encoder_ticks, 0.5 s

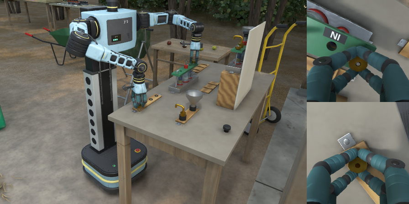R joints 90 42 -115 109 81 -66 -89, 418 -150 865, 0 0 -100, -93 36 0, 0, tips 19 -7 130, 19 7 130, -19 7 130, -19 -7 130. L joints 94 92 -99 115 -92 86 146, 382 420 979, 0 0 -100, -55 83 0, 0, tips 20 3 130, 19 -5 130, -19 -6 130, -19 8 130. Torso joints 735. Base. Camera 1237 -983 1481, -58 68 -46, 75 66 3
3073,2522,737,3288,2974,1293,1030,0,19,-7,130,19,7,130,-19,7,130,-19,-7,130,3122,3094,927,3353,1003,3027,3714,0,20,3,130,19,-5,130,-19,-6,130,-19,8,130,735,0,0,2048

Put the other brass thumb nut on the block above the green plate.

3145,2525,786,3371,3035,1217,859,0,18,-2,128,19,-1,126,-19,-1,126,-19,1,126,3133,3097,942,3357,1013,3050,3715,21,18,20,131,19,-18,131,-19,-18,131,-19,18,131,735,0,0,2048
